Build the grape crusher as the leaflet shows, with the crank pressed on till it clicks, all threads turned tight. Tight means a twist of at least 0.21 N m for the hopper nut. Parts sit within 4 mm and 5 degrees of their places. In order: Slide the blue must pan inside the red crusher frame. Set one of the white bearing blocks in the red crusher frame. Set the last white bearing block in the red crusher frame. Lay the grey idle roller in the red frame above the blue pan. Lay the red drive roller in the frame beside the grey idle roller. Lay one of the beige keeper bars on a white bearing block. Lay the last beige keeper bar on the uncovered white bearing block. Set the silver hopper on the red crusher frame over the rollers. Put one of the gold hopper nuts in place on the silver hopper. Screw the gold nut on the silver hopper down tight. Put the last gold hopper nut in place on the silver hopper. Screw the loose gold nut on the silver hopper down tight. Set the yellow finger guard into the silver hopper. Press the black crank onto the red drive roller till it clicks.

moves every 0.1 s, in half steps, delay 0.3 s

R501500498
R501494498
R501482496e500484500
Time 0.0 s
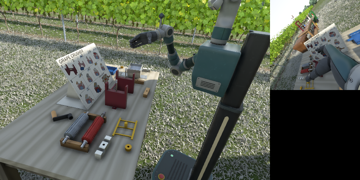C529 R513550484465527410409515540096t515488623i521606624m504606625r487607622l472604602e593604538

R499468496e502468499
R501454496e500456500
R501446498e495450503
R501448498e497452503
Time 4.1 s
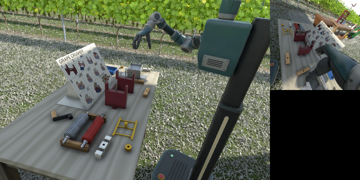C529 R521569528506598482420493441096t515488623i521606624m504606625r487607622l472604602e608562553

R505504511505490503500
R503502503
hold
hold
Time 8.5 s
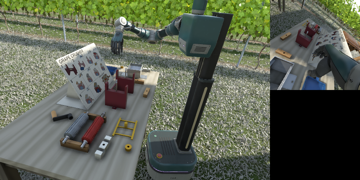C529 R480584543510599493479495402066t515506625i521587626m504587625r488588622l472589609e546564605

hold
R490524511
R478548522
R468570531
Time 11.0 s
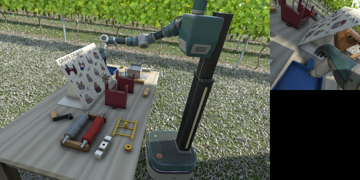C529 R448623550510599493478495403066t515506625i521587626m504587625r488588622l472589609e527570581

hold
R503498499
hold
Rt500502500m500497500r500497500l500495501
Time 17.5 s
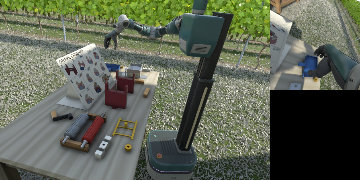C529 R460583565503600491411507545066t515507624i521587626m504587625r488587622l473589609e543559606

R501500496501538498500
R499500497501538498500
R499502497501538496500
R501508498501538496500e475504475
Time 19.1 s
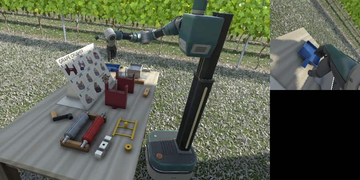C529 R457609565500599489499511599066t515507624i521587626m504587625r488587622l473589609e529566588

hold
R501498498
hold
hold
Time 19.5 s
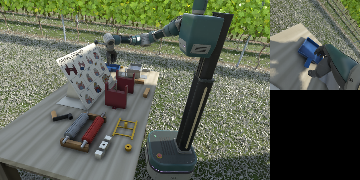C529 R457616564499599489506511599066t515507624i521587626m504587625r488587622l473589609e529568586

hold
R502520501
R502542501
R503552499500498500500
R501550498
R501540498
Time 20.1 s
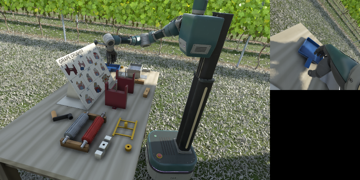C529 R457618565500599489506511599066t515507624i521587626m504587625r488587622l473589609e529569585

R503528499e499504496
R503514499
hold
hold
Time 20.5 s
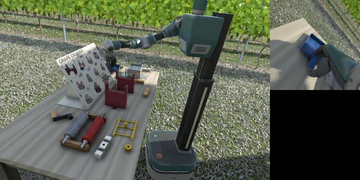C529 R457628565500599489505511599066t515507624i521587626m504587625r488587622l473589609e530572584

hold
Rt500507500i500495500m500494500r500495500l500493500
Rt500513500i500490500m500489500r500489500l500487500
Rt500513500i500489500m500488500r500488500l500487500
Rt500511500i500488500m500488500r500489500l500495500
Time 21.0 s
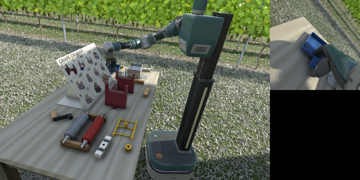C529 R457629565499599489505511599063t515508624i521586626m504586625r488586622l473587609e530572584

Rt501504500i500499500m500501500r500498500l500501500
Rt501516497i500496499m500500499l500502500
Rt502529492i500490497m500498498r500502500
Rt502529492i500487497m501494498r500496499
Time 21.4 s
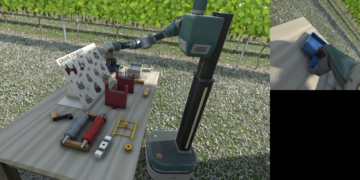C529 R457629565499599489505511599045t515515625i521576626m504576626r488575622l473577609e530572584

Rt502530491i500481496m501488497r500494499l500498500
Rt501528492l500495500
Rm500488498l500496500
Rm500489498
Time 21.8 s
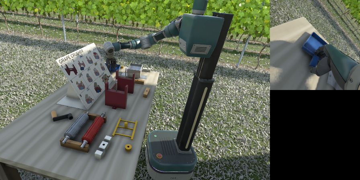C529 R457629565500599489505511599043t516520624i521578625m504578625r487577622l473577609e530572584

hold
R503484497
R503456497
R505426497
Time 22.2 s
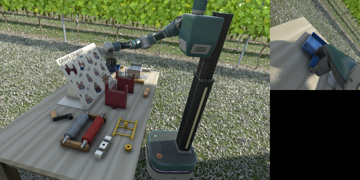C529 R457629565500599489505511599043t516519624i521577625m504577625r487576622l472574609e530572584

R510404497502498501500
R511394493e485444526
R513390494501498498500e476404540
R513388494501498498500e475380542
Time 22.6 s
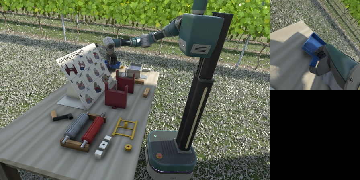C529 R458616564499599489505511599043t516519624i521577625m504577625r487576622l472574609e529568587

R515390494501498498500e481378536
R515390486502496501500e487382525
R518392479503494499500e489384513
R516396465503490499500t500530491r501494499e485392499
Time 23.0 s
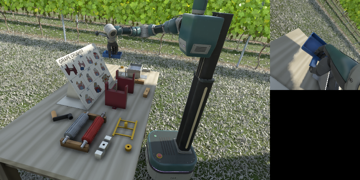C529 R460593564500599490503510599043t516519624i521577625m504577625r487576622l472573609e525546595

R515406448504484499500
R516420427506480500500e481414470
R518438411506476500500e473424455
R517458400506472500500e471432444
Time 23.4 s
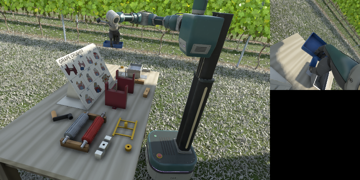C529 R464572557500600492496508600043t516519624i521577625m504577625r488576622l472573609e522524595

R518478392508470501500e472430433
R518488390508470501500e475426424
R525492390506470500500e481428420
R532494395504468501500e489428420
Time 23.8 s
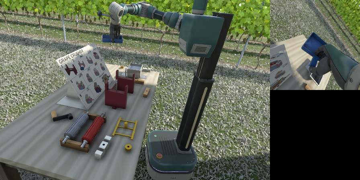C529 R467563537501600498476503597043t516519624i521577625m504577625r488576622l472573609e517508584

R539496397502468501500e497430421
R549496400501468498500e497452429
R554498404501468498500e493478439
R559498408499468497500e491492446
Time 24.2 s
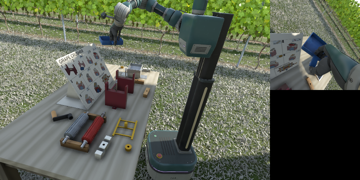C529 R473562515501600501455499589043t516519624i521577625m504577625r488576622l472573609e514493566

R564498412497470497500e491494451
R569498414495470496500e493494451
R571500416495470496500t499530491
R572500419495468496500
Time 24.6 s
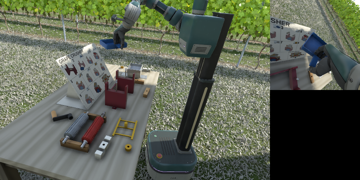C529 R485562496503600501436501576043t516519624i521577625m504577625r488576622l472573609e512489554

R572502419495468496500
R572506419495468496500
R572512419495468496500
R562524422495466496500
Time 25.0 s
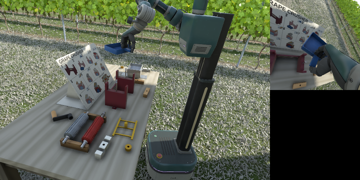C529 R500563479506600498420506559043t515519624i521577625m504577625r488576622l472574609e511488543

R551542431496464499500e481556449
R529560453496468499500e470590471
R503574478498474499500e468600495
R489574496500482500500
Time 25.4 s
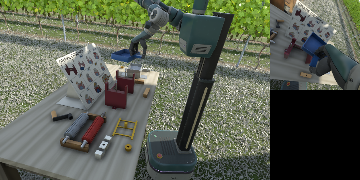C529 R514569462509600497408509537043t515519624i521577625m504577625r488576622l472574609e510494530

R489564501500488500500
R494548500499492502500
R500536500e493536502
R502522501
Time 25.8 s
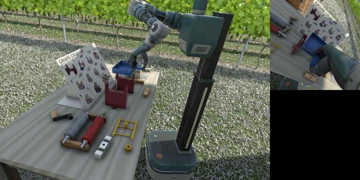C529 R513584459511599498403511523043t515519624i521577625m504577625r488576622l472574609e505510529

hold
R501500498
R503498499
hold
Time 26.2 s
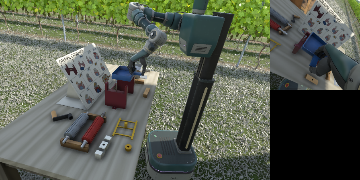C529 R512589459510599498403511521043t515519624i521577625m504577625r488576622l472574609e504515530

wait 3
R504526506503500505500e496540501
R506554508504498506500e492582504
R506574508e497590503
R501576504501500503500e502574501
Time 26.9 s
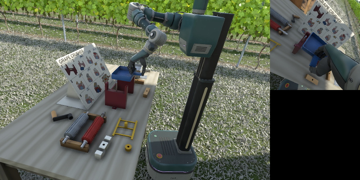C529 R513591460509600498403509521043t515519624i521577625m504577625r488577622l472574609e504518530

R499576502e504566501
R498574499e508568503
R500578500
R497574501501500503500
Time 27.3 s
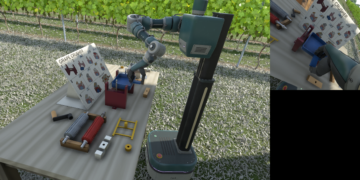C529 R512607461508600500402508521043t515519624i521577625m504577625r488577622l472574609e503535530

R493566502
R491556501e509544510
R489540502e509542516
R490528503e508532515
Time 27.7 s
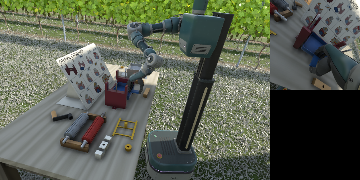C529 R511623461508600500402507520043t515519624i521577625m504577625r488577622l472574609e505546530

R495514503e504514508
hold
hold
hold
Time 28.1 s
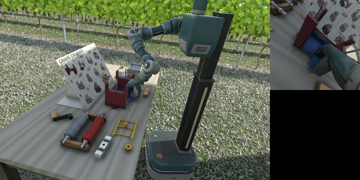C529 R509629462508600500402508520043t515519624i521577625m504577625r488577622l472574609e507553532

Rt501530492i499482497
R503498497
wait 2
R501498498
hold
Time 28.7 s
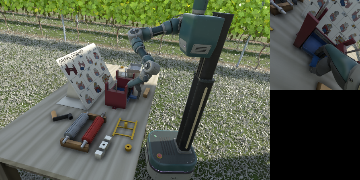C529 R510629461507600500402507520043t515519624i521576626m504577625r488576622l472573609e507553532

R503500499500500500500t501523495i499487498m500492498r500496499
Rt500508499i500496500m500497500r500499500
R502500501t500499500i500501500m500501500r500501500l500501500
Rt500499500i500501500m500501500r500502500l500502500
Rt500499500i500502500m500502500r500502500l500503500
R501498498t500498500i500502500m500502500r500503500l500503500
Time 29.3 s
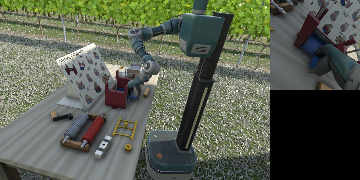C529 R510629461508600500402508521046t515517624i521578626m504578626r488577622l472574609e507553532

R501492498t500494500i500505500m500505500r500505500l500507500
R500470500t500493500i500506500m500506500r500506500l500510500
R499444502t500495500i500503500m500503500r500504500
R496420505500496500500e485450514
R492406512502494501500e483440526
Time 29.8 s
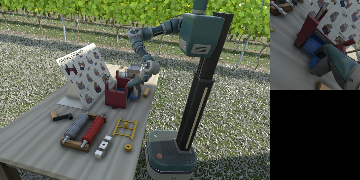C529 R509627461507600500402507521057t515512625i521583626m504583626r488583622l472582609e507552532

R486400523502488501500e485434539
R481400532503484499500t500501500e488428549
R477402537504482499500
R475402538506480502500
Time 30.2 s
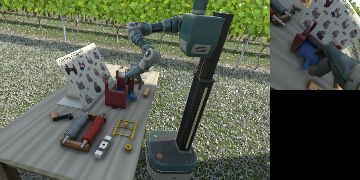C529 R507608464507600501401507516059t515509625i521584626m504584626r488584622l472586609e504540537

R474402533505476504500
R473404525504472508500e507428559
R470408513503468510500
R470414502502468513500
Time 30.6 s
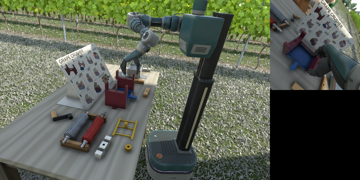C529 R501587472505600505400505501059t515510625i521584626m504584626r488584622l472586609e503526550

R472428495500470513500
R476442490500472513500
R480456489500478513500
R487466489501482511500
